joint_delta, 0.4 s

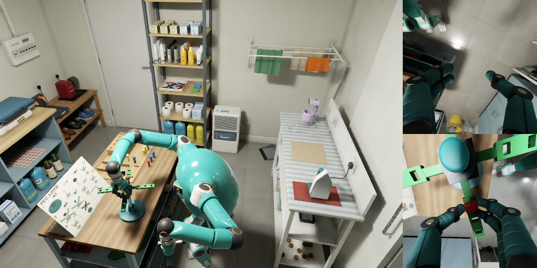R joints 136 34 -88 76 -60 93 91, 480 35 1061, -5 -3 -100, -93 37 3, 16, tips 0 -16 145, 12 19 146, -12 15 146. L joints 133 129 -92 123 -72 104 103, 295 465 1042, 1 1 -100, 16 99 1, 59, tips 0 39 145, 12 -37 146, -12 -37 146. Torso joints 423. Base. Camera 322 1119 2201, -23 -78 -58, -96 29 -2

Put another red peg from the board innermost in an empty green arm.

R500500500501500499500501t500499500i500502500m500502500 L500500500500500500500501t500500500i500500500m500500500 B500500500
